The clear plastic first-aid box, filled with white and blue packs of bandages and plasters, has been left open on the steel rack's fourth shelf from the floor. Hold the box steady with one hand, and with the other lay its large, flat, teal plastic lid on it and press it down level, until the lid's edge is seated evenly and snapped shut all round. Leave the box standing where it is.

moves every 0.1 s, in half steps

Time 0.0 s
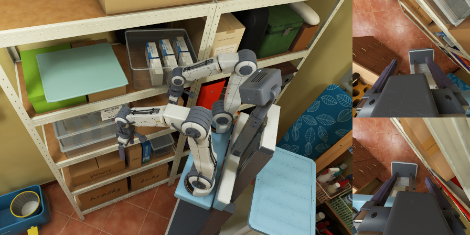C552 R525763461500600500535500594080e590667453 L472763399500600500535500594080e535670375

hold
R497498500504504502500 L494494502504498499500
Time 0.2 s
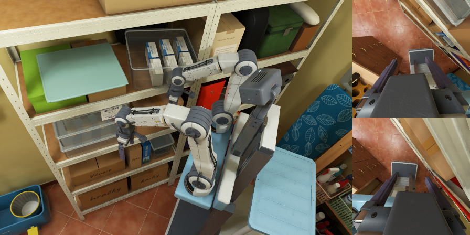C552 R525763461500600500536500593080e590667453 L472763399500600500535500594080e535670375

R496496501513508502494 L485486508513498497496
R493494501521514506500 L475474514523494496500
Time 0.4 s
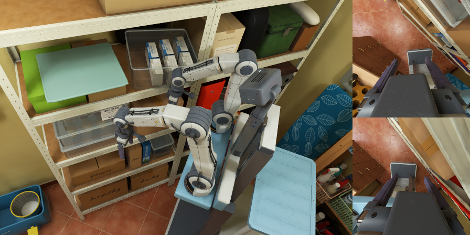C552 R525763461500600504538497592074e591667453 L471762399501600504535496594076e534670375

R489490502529520509497 L465466518533494495497
R484488500533524513500 L459460520537492494500
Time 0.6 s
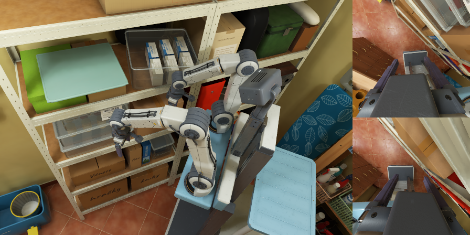C552 R524762461497599512543490590071e591667453 L468759401502599513532487594073e533670374

R479486500536524516496 L456456520540492494497
R475484498537524518500 L455456518540492494500
